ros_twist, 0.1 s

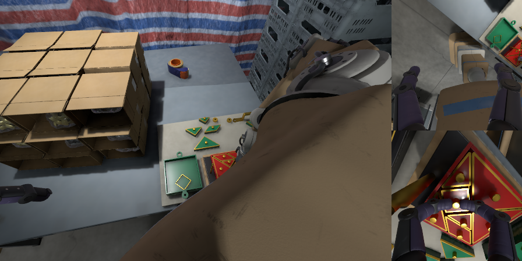R 92 -376 55, 0 0 -100, 1 100 0, 9, tips 0 -14 130, 0 11 130. L 254 128 503, 0 0 -100, 0 -100 0, 126, tips 0 75 146, 0 -74 147. Base. Head -48 56. Camera 62 -55 730, 37 -42 -83, -74 -67 0

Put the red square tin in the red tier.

right_twist: {linear: {x: 0.000, y: 0.000, z: 0.000}, angular: {x: 0.00, y: 0.00, z: 0.00}}
right_gripper: {position: 0.017}
right_thumb: {thumb_x: 0.000, thumb_y: -0.029, thumb_z: 0.002}
right_index: {index_x: 0.000, index_y: 0.030, index_z: -0.002}
left_twist: {linear: {x: 0.000, y: 0.000, z: 0.000}, angular: {x: 0.00, y: 0.00, z: 0.00}}
left_gripper: {position: 0.126}
left_thumb: {thumb_x: 0.000, thumb_y: 0.000, thumb_z: 0.000}
left_index: {index_x: 0.000, index_y: 0.000, index_z: 0.000}
cmd_vel: {linear: {x: 0.000, y: 0.000}, angular: {z: 0.00}}
head: {pan: 0.00, tilt: 0.00}
